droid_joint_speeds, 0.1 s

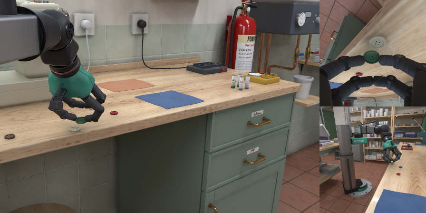R joints 92 162 188 0 -57 -90, 11 -962 29, -2 -54 -84, 100 -4 0, 19, tips 18 -19 131, 18 17 131, -18 7 128, -18 -7 127. Torso joints 757. Camera -254 -234 289, 11 -95 -30, -99 -12 3

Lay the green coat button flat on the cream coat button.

[-0.02, -0.007, -0.008, 0.01, -0.10, 0.03, 0.96, 0.000, 0.000, 0.000, 0.000, 0.000, 0.000, 0.000, 0.000, 0.000, 0.000, 0.000, 0.000, 0.000]
